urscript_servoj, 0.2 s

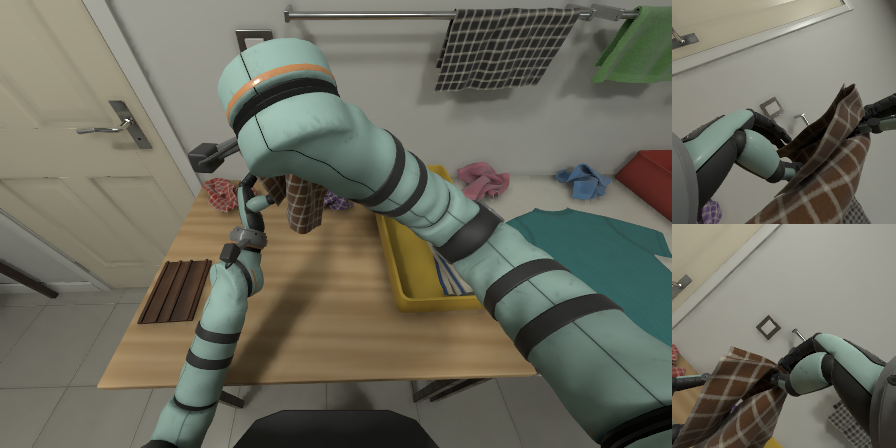R joints 84 9 -37 111 59 -141 107, 491 77 392, 57 10 -82, 81 15 58, 0, tips 14 35 103, 17 47 105, 5 44 104. L joints 14 5 -12 118 117 4 -17, 511 104 293, 47 -75 47, -76 -62 -22, 30, tips 13 -18 105, 18 -60 105, 4 -60 106. Torso joints 234. Base. Head 0 40. Camera 148 1 557, 67 0 -74, 0 -100 0
servoj([1.4621, 0.1614, -0.6372, 1.9454, 1.0248, -2.4570, 1.8646]) # right
rq_move(255) # right
set_thumb([0.014, 0.035, 0.103]) # right
set_index([0.017, 0.047, 0.105]) # right
set_middle([0.005, 0.044, 0.104]) # right
servoj([0.2466, 0.0791, -0.2104, 2.0532, 2.0364, 0.0754, -0.3004]) # left
rq_move(161) # left
set_thumb([0.013, -0.018, 0.105]) # left
set_index([0.018, -0.060, 0.105]) # left
set_middle([0.004, -0.060, 0.106]) # left
set_torso([0.234])
set_base([0.000, 0.000, 0.0000])
set_head([-0.0011, 0.7012])

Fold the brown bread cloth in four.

set_thumb([0.017, 0.065, 0.086]) # right
set_index([0.016, 0.024, 0.093]) # right
set_middle([0.004, 0.035, 0.100]) # right
servoj([0.2461, 0.0809, -0.2104, 2.0538, 2.0373, 0.0751, -0.3006]) # left
rq_move(162) # left
set_base([0.000, 0.000, 0.0002])
